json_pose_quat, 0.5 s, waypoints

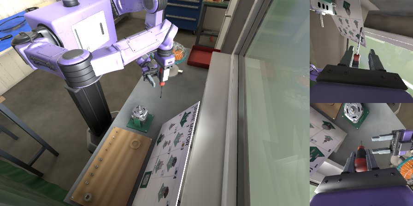R 487 27 268, -1 0 -100, -83 55 1, 30. L 445 68 174, 80 -60 -6, 60 80 -1, 46. Base. Camera 721 -513 755, -29 58 -76, 89 46 1
{"right": {"position": [0.487, 0.027, 0.268], "rotation": [0.006, 0.472, -0.881, -0.001], "gripper": 0.030}, "left": {"position": [0.445, 0.068, 0.174], "rotation": [0.650, 0.226, 0.692, -0.218], "gripper": 0.046}, "base": [0.000, 0.000, 0.000]}

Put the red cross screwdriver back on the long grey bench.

{"right": {"position": [0.492, 0.032, 0.211], "rotation": [0.002, 0.585, -0.811, 0.001], "gripper": 0.000}, "left": {"position": [0.449, 0.065, 0.174]}}
